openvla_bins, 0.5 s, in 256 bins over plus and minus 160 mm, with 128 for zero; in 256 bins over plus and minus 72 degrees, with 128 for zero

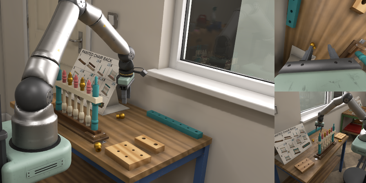R -53 33 1573, -2 91 42, -27 40 -87, 51. Base. Camera 657, 7 -95 -31

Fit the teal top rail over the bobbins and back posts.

212 173 144 132 160 136 119 128 128 128
